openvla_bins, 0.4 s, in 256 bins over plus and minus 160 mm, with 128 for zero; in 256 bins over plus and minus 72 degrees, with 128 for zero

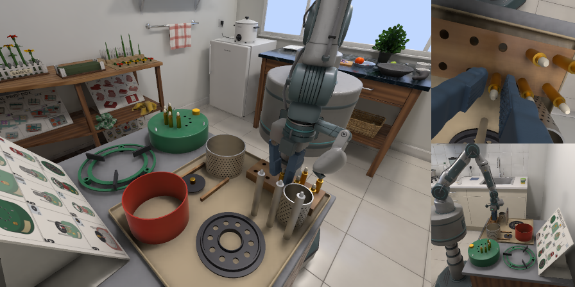R 184 89 567, -2 83 56, 67 43 -61, 22. Base. Camera 454, 2 -83 -56

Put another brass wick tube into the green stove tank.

126 133 133 128 128 128 61 128 128 128
